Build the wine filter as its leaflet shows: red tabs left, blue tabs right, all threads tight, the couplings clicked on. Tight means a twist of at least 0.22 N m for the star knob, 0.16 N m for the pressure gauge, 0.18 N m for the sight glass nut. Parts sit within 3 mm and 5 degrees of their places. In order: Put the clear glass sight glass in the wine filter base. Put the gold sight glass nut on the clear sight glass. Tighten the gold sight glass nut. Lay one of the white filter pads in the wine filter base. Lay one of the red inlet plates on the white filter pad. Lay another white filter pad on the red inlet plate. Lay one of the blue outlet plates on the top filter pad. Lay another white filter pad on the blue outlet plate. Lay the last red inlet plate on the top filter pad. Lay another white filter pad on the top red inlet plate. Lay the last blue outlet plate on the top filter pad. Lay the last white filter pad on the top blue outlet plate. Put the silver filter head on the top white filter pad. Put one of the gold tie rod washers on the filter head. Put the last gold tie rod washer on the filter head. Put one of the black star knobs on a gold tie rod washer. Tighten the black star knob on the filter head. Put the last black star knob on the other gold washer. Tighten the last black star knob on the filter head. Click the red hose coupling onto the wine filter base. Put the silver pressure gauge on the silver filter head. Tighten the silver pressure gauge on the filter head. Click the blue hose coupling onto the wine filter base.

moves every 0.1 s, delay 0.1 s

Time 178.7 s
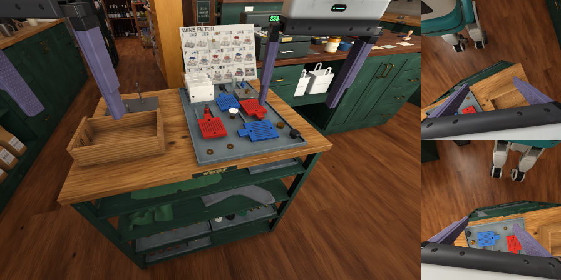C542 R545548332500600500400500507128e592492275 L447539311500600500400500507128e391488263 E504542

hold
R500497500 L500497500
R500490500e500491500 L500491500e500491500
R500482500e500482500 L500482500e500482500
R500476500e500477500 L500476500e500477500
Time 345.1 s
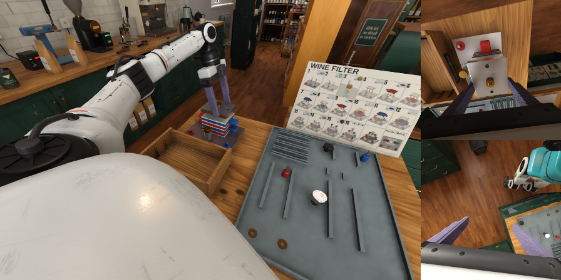C542 R621525188500600500442500581128e577492137 L513594404525596486549500587094e453543353 E554541

L500507500
L500514500
L499513500
L500509500500500499510
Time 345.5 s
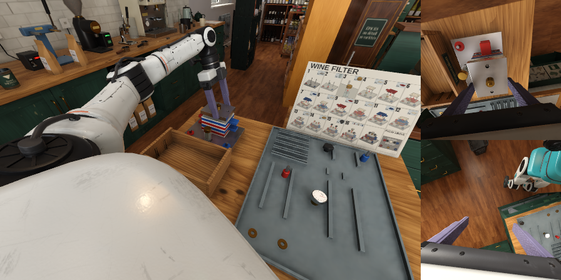C542 R621525188500600500442500581128e577492137 L513597404526596486549500587094e453545353 E554541

L500504500500500500508
hold
hold
hold
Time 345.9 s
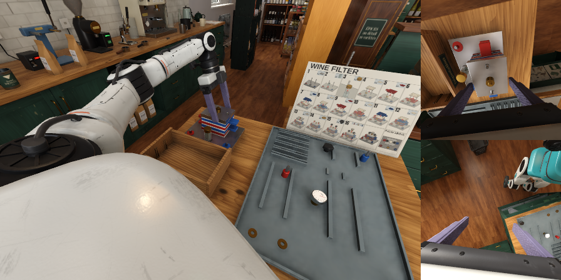C541 R621525188500600500442500581128e577492137 L513600405526595486549500587104e453546354 E554541

hold
hold
hold
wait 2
L500481500
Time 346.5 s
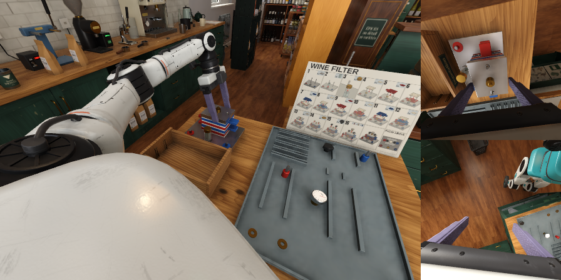C542 R621525188500600500442500581128e577492137 L513600405526596486549500587102e453546353 E554541

L501464497e501485501
L506464481501500501500e490486500
L511476463502501502460
L514492451502501503460
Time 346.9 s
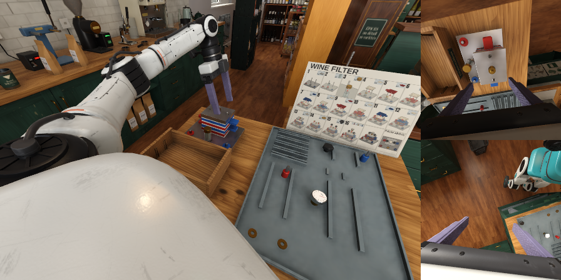C541 R621525188500600500442500581128e577492137 L515588399525596487549499587102e451541354 E554541

L516505445501500504460
L518512442501500504500
L518514441501500504460
L518515440500500503460
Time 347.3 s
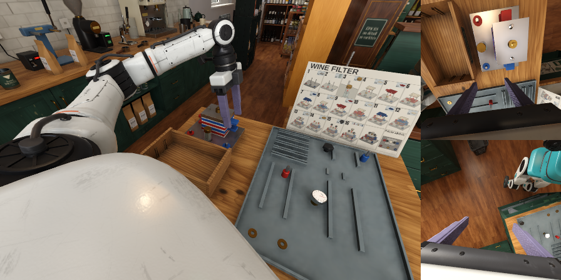C542 R621525188500600500442500581128e577492137 L522590375519598491549498587068e443543352 E554541

L518515440500501503500
L519515441501501504500e514505503
L519515441501500504500e522504504
L518514441501500504500
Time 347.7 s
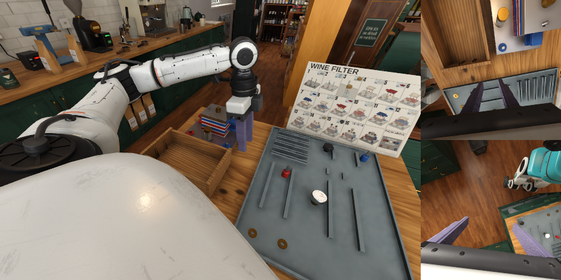C542 R621525188500600500442500581128e577492137 L530596350514599494549499587039e446545352 E554541

L518514441501501504500
L518515441501501504500
L518514442501500503500
L518514442501500503500
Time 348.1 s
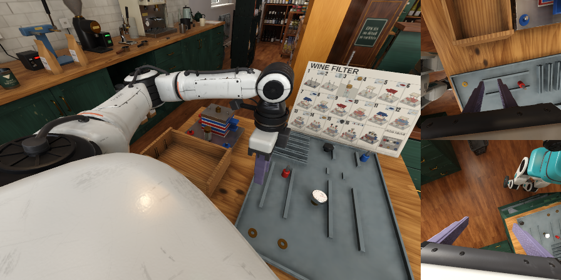C542 R621524188500600500442500581128e577491137 L538602324508600496550499587039e461548354 E554541

L518514442501500504500
L516513446501501504500
L514511452501501503500e546507484
L511509463501500502500e536504485
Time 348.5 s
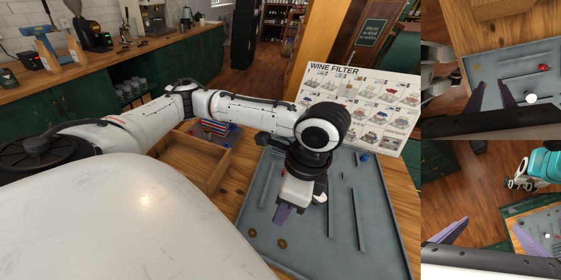C541 R621525188500600500442500581128e577492137 L545608300502600499550500586039e484554349 E554541

L508506474501500501500e525504488
L504503486e512502494
hold
hold
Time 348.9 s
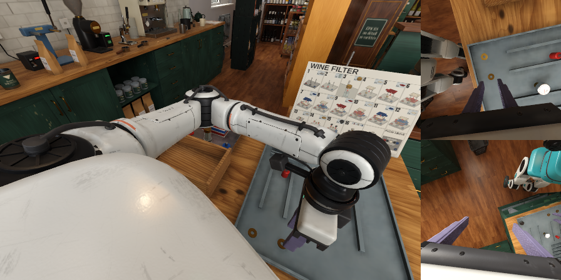C541 R621525188500600500442500581128e577492137 L547610291500600501550499586039e496555344 E554541

hold
hold
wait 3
L501501501
hold
